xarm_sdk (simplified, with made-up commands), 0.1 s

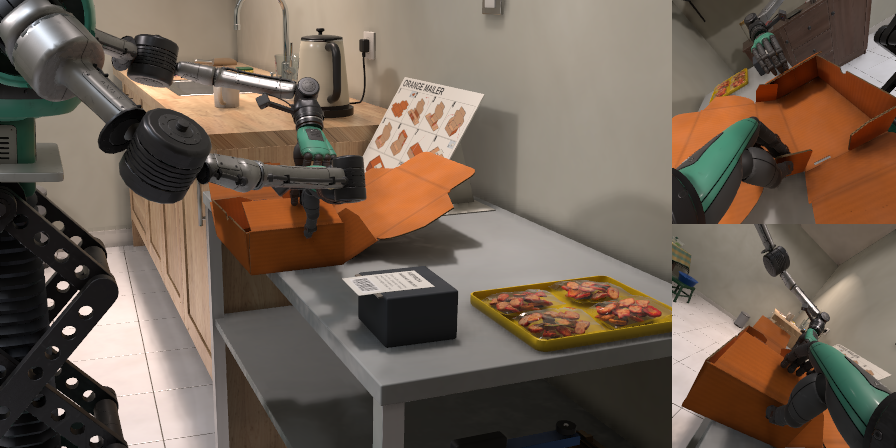R 469 -85 867, -1 56 -83, 2 83 56, 61, tips 15 8 125, 21 84 125, 4 84 124, -13 85 121, -27 88 109. L 545 163 849, -18 -3 -98, -4 100 -2, 0, tips 15 -39 123, 20 -51 125, 5 -52 124, -12 -54 120, -28 -50 109. Base. Camera 35 -1487 1249, 32 91 -26, 94 -33 0
right.set_servo_cartesian([468.7, -84.6, 867.1, 146.1, -0.9, 179.5])
right.set_gripper_position(537)
right.move_thumb(14.8, 8.3, 124.6)
right.move_index(21.0, 84.4, 125.2)
right.move_middle(4.5, 83.6, 124.5)
right.move_ring(-12.6, 85.1, 121.5)
right.move_little(-27.4, 87.6, 109.2)
left.set_servo_cartesian([544.9, 163.4, 849.5, -178.8, -10.5, -177.9])
left.set_gripper_position(0)
left.move_thumb(14.7, -39.2, 123.5)
left.move_index(19.7, -50.8, 124.9)
left.move_middle(4.7, -52.4, 124.3)
left.move_ring(-12.5, -53.6, 120.2)
left.move_little(-27.6, -50.0, 109.4)
base.move(0.0, 0.0, 0.0)

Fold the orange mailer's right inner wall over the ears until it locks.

right.set_servo_cartesian([467.7, -83.4, 869.8, 140.1, -1.1, 180.6])
right.set_gripper_position(538)
right.move_thumb(14.9, 8.2, 124.5)
right.move_index(21.0, 84.6, 125.2)
right.move_middle(4.7, 83.7, 124.5)
right.move_ring(-12.5, 85.2, 121.5)
right.move_little(-27.4, 87.8, 109.2)
left.set_servo_cartesian([538.1, 164.8, 845.9, -178.5, -5.4, -178.0])
left.move_thumb(18.8, -65.1, 110.6)
left.move_index(19.6, -33.1, 116.1)
left.move_middle(4.9, -45.7, 120.8)
left.move_ring(-12.2, -52.0, 119.4)
left.move_little(-27.1, -49.9, 109.3)
base.move(0.1, 0.0, 0.0)
